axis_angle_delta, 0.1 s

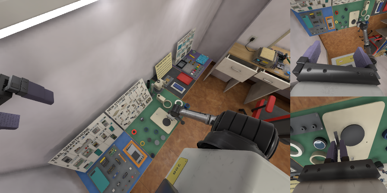R 186 -389 77, -4 4 -100, -4 100 4, 10. L 460 83 753, -16 -22 -96, -26 -93 26, 94. Base. Camera 203 -47 971, 31 -34 -89, -74 -68 0

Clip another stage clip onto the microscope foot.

right position: 2.4 5.6 -0.3; rotation: -0.10 0.83 -0.56 0.5; gripper: 0.0
left position: 0.0 0.0 0.0
base: 0.0 0.0 0.0
